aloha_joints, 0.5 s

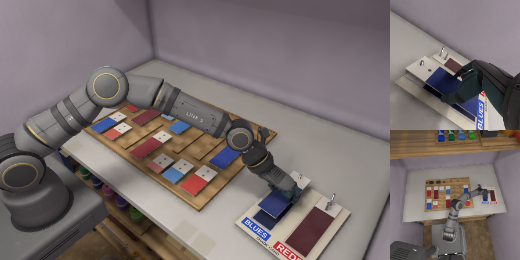R joints 16 59 -44 72 22 27 52, 484 -453 47, 26 -4 -96, -9 -100 1, 33, tips 13 8 105, 12 69 105, 5 37 53. Torso joints 514. Base. Camera -22 -612 651, 58 53 -62, 65 -76 -4
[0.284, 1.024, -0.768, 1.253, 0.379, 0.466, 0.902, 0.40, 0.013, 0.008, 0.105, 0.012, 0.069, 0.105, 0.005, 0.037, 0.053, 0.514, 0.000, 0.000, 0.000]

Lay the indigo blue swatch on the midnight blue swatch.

[0.297, 1.056, -0.735, 1.280, 0.401, 0.387, 0.903, 0.22, 0.013, 0.024, 0.103, 0.014, 0.053, 0.103, 0.005, 0.037, 0.054, 0.514, 0.000, 0.000, 0.000]
